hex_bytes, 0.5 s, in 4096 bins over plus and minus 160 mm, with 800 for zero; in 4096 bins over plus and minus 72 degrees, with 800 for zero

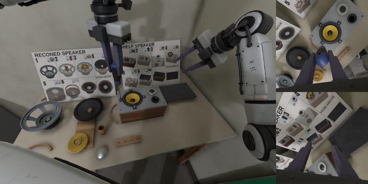R 215 284 461, -37 78 51, 62 62 -49, 57. L -87 241 353, 0 100 1, 86 0 -51, 33. Base. Head 18 46. Camera 535, 0 72 70, 100 0 0

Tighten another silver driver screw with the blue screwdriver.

8008008008008008008EF8008017F78027F51A9FDB800800800800800
